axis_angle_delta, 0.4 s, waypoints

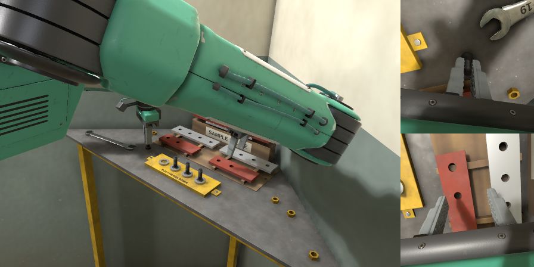R 659 -102 931, -1 22 -97, 100 1 -1, 56. L 566 202 886, 0 0 -100, 42 91 0, 10. Base. Camera -83 -532 1403, 71 55 -45, 63 -78 4

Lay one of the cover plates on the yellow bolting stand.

right position: 5.3 -0.8 -1.0; rotation: -1.00 -0.02 0.00 13.1
left position: 0.0 0.1 0.0; rotation: 0.32 0.94 -0.15 0.1; gripper: 0.0
base: 0.0 0.0 0.0
